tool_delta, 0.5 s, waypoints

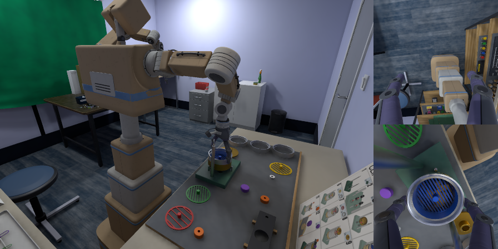R 159 480 777, 0 100 0, -43 0 90, 108, tips 0 -63 146, 0 61 147. L -205 237 1402, 0 100 0, 81 0 -59, 126, tips 0 75 146, 0 -74 147. Base. Camera 590, 0 38 92, 100 0 0

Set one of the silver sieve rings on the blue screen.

R499501490500500500505t500497500i500503500 L500500500 B500500500
